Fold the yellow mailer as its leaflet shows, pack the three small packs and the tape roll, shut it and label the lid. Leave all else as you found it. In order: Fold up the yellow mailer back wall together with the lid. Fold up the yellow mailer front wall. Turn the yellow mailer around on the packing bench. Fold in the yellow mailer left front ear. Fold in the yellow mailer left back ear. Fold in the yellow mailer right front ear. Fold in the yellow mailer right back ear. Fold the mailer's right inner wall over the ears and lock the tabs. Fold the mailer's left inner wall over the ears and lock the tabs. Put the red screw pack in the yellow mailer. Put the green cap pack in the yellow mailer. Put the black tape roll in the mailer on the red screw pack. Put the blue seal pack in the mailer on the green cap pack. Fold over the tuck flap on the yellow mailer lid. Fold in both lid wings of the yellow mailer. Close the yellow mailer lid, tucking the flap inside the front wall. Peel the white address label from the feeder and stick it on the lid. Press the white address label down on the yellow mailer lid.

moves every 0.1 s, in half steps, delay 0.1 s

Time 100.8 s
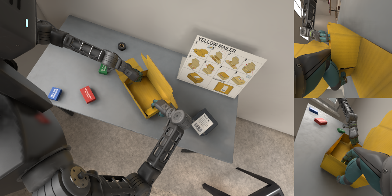C569 R543713307498600506446494584044t515518624i524577625m506577625r490541565e510679213 L518717367568560543446502584000t517465607i520451606m506455563r490457556e389665389

Rm500498500r500499503
hold
Ri500498501r501499503
R495512493496500502500t500501500i500499500m500498500r500500502
R496508496486500495500t500506500i500497500m500496499r500500499
R493504499475502488500t501508499r500500498
R492498500470502483500i500496499m500495499r500500497
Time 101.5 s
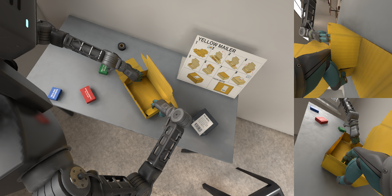C569 R543713306502600497446503584040t515522624i523577625m506576625r490540564e511678215 L518717367568559543446502584000t517465607i520451606m506455563r490457556e389665389

R493494502471500481500t500496500i500498500m500499500r500500502
R496496502478500485500m500499500
R500502497486500492500
R501508493491500495500m500498500
R502510491494500497500i500498500
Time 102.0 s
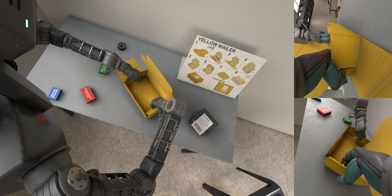C569 R542712306513597481447523582043t515519624i524576626m506577625r490540566e514676218 L518717367568560543446502584000t517465607i520451606m506455563r490457556e389665389

R502514491496500499500m500497500
R504514490496500499500i500497500
R502512491m500497500
R502512491m500497500
hold
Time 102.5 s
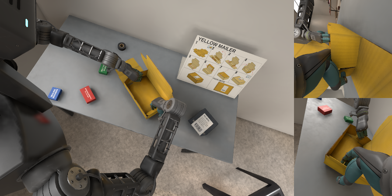C569 R543713306514597480447525581042t515518624i524575626m506576625r490540565e515675218 L518717367568560543446502584000t517465607i520451606m506455563r490457556e389665389

Rm500497500
hold
Ri500498499
Rt500504500m500499500
R501512493i500499500
R500512494t500504500i500501500m500499500
R498512496499500501500t500503500m500499500
R499514499t500503500m500499500
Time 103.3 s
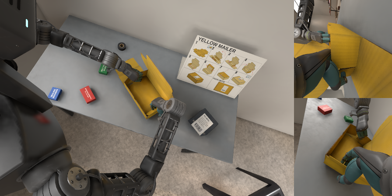C569 R543713306514597480447525581039t515522624i524576625m506576625r490540565e514676218 L518717367568560543446502584000t517465607i520451606m506455563r490457556e389665389

R497514500t500503500m500500501
R497514500t500503500i500501500m500500501
R496514502t500503500m499500500
R496514502500500503500m500500499
R494512500i500499500m500497499r500500503
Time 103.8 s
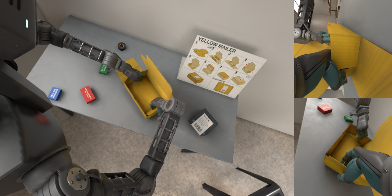C569 R542714307514597480447524581035t515527624i524577625m506576625r490540563e514676219 L518717367568559543446502584000t517465607i520451606m506455563r490457556e389665389

Rt500504499i500497500m500495499r500500501
Rt500504499r500500499
hold
Rt500502500i500498500m500496500r500500499
Rt500502500i500498500
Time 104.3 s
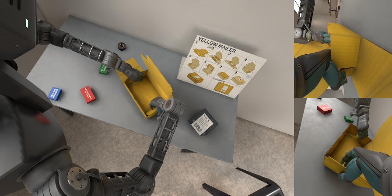C569 R542715307513597480447524581029t516531623i524574625m506574625r490541564e514676219 L518717367568560543446502584000t517465607i520451606m506455563r490457556e389665389

Rm500496500
Rt500502500i500497500m500496499
Rm500495499
Rt500502499
hold
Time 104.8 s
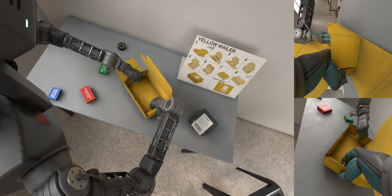C569 R542715307513597480447524581026t516532623i524573625m506572625r490541563e514676219 L518717367568560543446502584000t517465607i520451606m506455563r490457556e389665389

Rt500503499
Ri499497499m500495499
Rt500505499r500500499
Rt500506499i499496500m500494499
Rt501507499i500497500
Rt501508498i500496499m500493498r500499499
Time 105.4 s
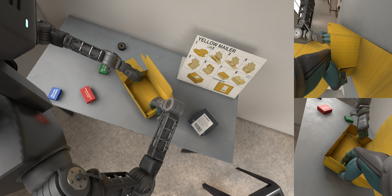C569 R542716307513597480447524581023t515533623i523571625m506571625r490542563e514676219 L518717367568560543446502584000t517465607i520451606m506455563r490457556e389665389

Rt501509497i500495499m500492498
Rt499504501i498493500m498492500r500499498
Rt499505502i498492501m498492502
R501502496500502500500
Rt501507500i500495500
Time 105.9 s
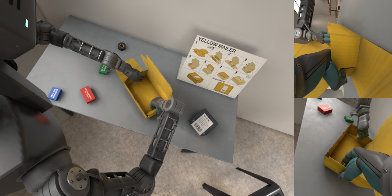C569 R541715307513597480447524581020t514533626i522568626m504568628r490541561e514676219 L518717367568560543446502584000t517465607i520451606m506455563r490457556e389665389

hold
Rr500500501
hold
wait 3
R501500496504500504500t501503500i500498500m500497500
R503496494512500508500t500499500i499500500m500499500
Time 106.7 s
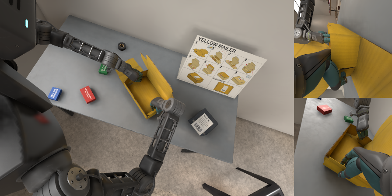C569 R542715307513597481447523582020t514533626i522568627m504568628r490541561e514676219 L518717367568560543446502584000t517465607i520451606m506455563r490457556e389665389

R504492493515502511500t500498500i500502500m500502500
R504490493516502512500t500496499i500504499m500504499r500500499
R504490493517500511500t500490499i500506499m500505498r500499501
R501492496516500509500t501494499i501503499m502501497r500499502
R501496499510500507500t501498498i501500498m502498496r500499503
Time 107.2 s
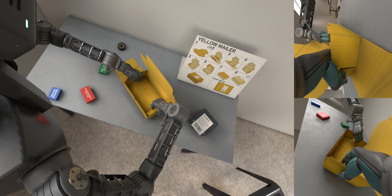C569 R542713306504600494445507584034t514526626i522574626m504575628r490541562e512677215 L518717367568560543446502584000t517465607i520451606m506455563r490457556e389665389

R500498500i502498499m502495497r500500503
Rt500502499i501497499m502495497
Ri501497499m501495498
Rt500502500i500500499m501499499
R500502497501500501500t500503500i500501500m500501500
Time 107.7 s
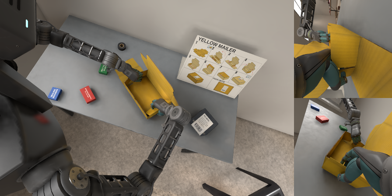C569 R542713307502600497445503584030t515527624i524572625m507572624r490541566e512677215 L518717367568560543446502584000t517465607i520451606m506455563r490457556e389665389

R500502497504500504500t500503500i499502501m499502501
R501502496509500505500t500503500i499502501
R500504497509500505500t500503501m500501501
R500504497509502505500t500503500
R501504499507500504500t500504500
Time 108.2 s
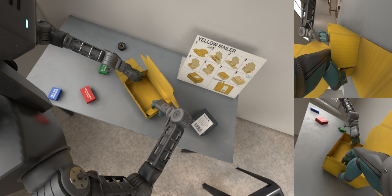C569 R542713306498600503445496584029t515531625i523575625m506575625r490541566e510678213 L518717367568560543446502584000t517465607i520451606m506455563r490457556e389665389

R500504497504500504500t500505500
hold
Rt500503498i500497499m500497499
Rt502519492i499489498m499489497r500500498
Rt504533483i499481496m499481494r500500497
